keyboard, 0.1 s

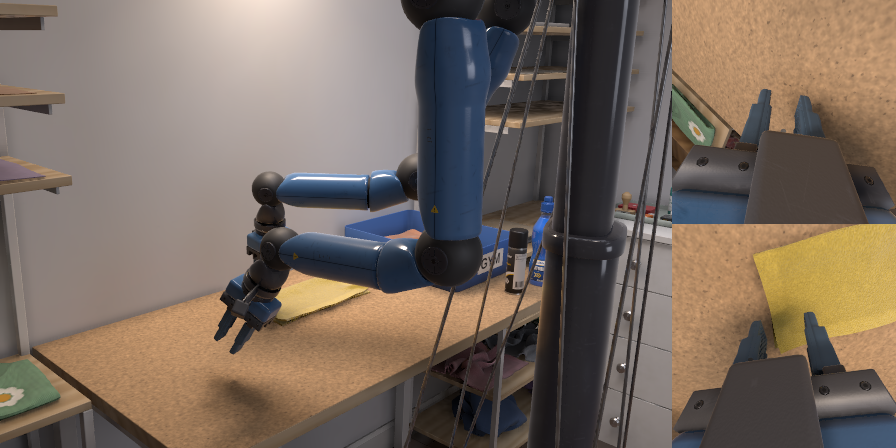R -142 528 1485, -2 98 17, 72 -11 69, 43. L -192 543 1194, -46 86 21, 78 50 -37, 29. Base. Camera 615, 0 26 97, 100 -1 0

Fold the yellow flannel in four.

R> a1 f6 w2 l1
